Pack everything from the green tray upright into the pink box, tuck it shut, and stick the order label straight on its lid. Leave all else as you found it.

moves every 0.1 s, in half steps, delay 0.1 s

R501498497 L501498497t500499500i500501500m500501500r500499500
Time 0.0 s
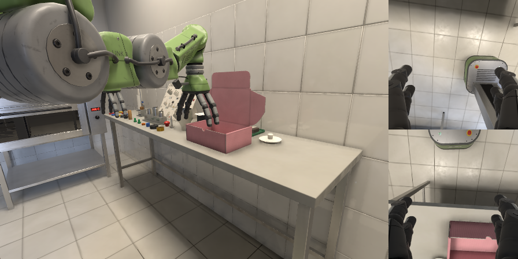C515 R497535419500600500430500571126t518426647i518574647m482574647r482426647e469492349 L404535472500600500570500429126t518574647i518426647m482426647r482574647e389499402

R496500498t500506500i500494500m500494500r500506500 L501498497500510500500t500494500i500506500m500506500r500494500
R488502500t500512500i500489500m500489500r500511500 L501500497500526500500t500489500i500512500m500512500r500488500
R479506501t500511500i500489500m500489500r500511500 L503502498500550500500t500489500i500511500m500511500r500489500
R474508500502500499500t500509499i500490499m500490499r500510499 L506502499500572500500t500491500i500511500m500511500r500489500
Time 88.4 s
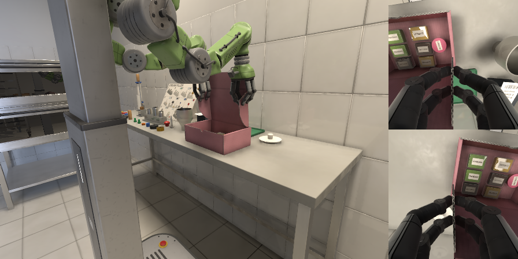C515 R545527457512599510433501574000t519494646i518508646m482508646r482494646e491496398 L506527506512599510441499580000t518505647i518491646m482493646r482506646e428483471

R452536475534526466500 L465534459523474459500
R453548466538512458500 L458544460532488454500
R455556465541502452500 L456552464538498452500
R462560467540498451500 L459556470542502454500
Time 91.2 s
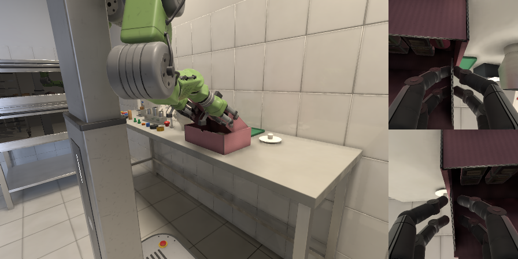C515 R529543446561563549439498579014t518485646i518514647m482515647r482485646e478494339 L494545495560563549435503576000t518505647i518491646m482493646r482506646e381492475

R469466463500504500500
R487474463498512501500
R509484458494528502500
R527492448488546505500 L500500500
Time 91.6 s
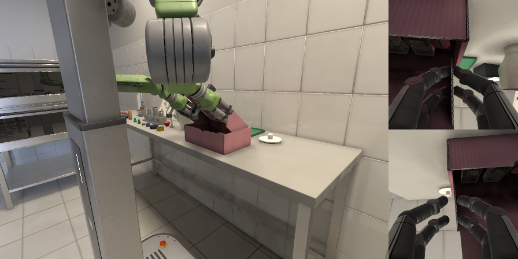C515 R524536438563564545443498582014t518485646i518514647m482515647r482485646e493490334 L494545495560563549435503576000t518505647i518491646m482493646r482506646e381492475

R539494444488556508500
R541492447491556508500
R536488459491540508500
R529484478488514505500
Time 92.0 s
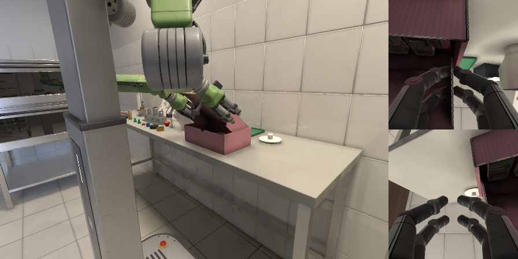C515 R532535426570569517475502597014t518485646i518514647m482514647r482485646e482494340 L494545495560563549435503576000t518505647i518491646m482493646r482506646e381492476

R522476495483486504500
R519466507475460505500
R518456519470440507500
R516450528467426507500
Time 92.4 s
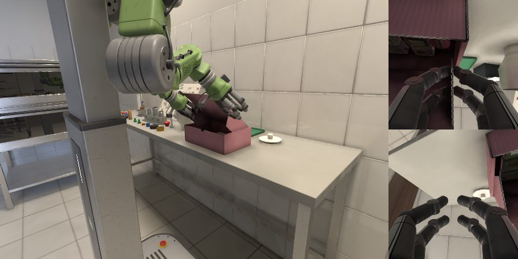C515 R536530425565574517461514591014t518485646i518514647m482514647r482485646e465494346 L494545495560563549435503576000t518505647i518491646m482493646r482506646e381492476

R511448538464422507500
R505454543463422505500e499528595
R499462548464424507500e541538591
R493470556462422508500
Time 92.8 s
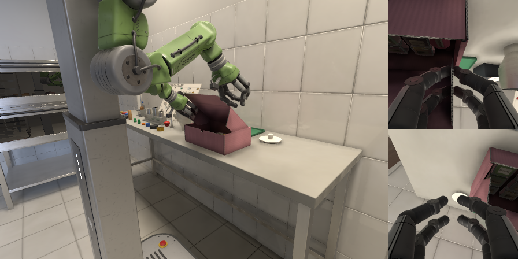C515 R537520433549583527420530553014t518485646i518514647m482514647r482485646e462499365 L493545495560563549435503576000t518505647i518491646m482492646r482506646e381492476

R483476567461420510500
R468482577460418508500
R457488586461418510500
R449494591462420508500
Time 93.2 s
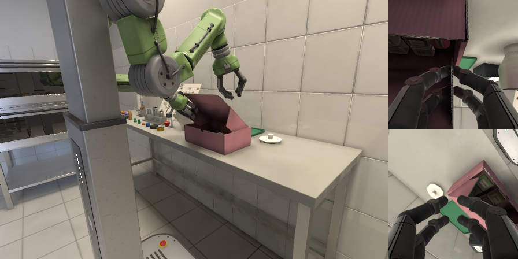C515 R532516448528593524405531494014t518485646i518514647m482514647r482485646e478496380 L494545495560563549435503576000t518505647i518491646m482492646r482506646e381492476

R444500589465426509500
R442506580471434506500
R447512564478452505500
R454518542490476503500
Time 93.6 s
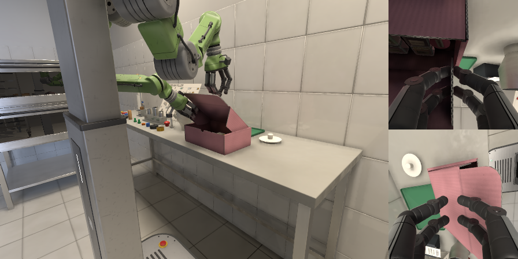C515 R520516465514598512420518443014t518485646i518514647m482514647r482485646e487487394 L494545495560563549435503576000t518505647i518491646m482492646r482506646e381491476

R468516522498492501500
R485510507
hold
hold
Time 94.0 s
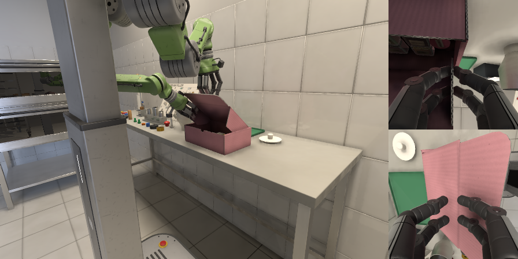C515 R514519469513599510424516438014t518485646i518514647m482514647r482485646e487488395 L494545495560563549435503576000t518505647i518491646m482492646r482506646e381492476

hold
hold
hold
R503500497
hold
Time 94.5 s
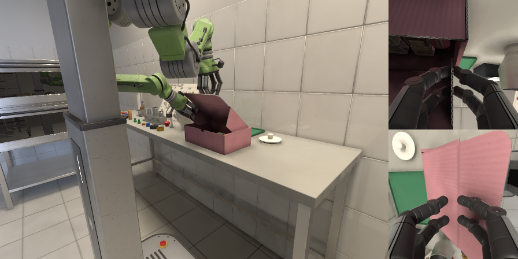C515 R515519469513599510423516438014t518485646i518514647m482514647r482485646e487488395 L494545495560563549435503576000t518505647i518491646m482492646r482506646e381492476

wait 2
Lt500492496i500511495m500510495r500491496
Lt500499500i500501500m500501500r500499500
Lt500501500i500499500m500499500r500501500
Lt500501500i500499500m500499500r500501500
Lt500502499i500498499m500499499r500502499
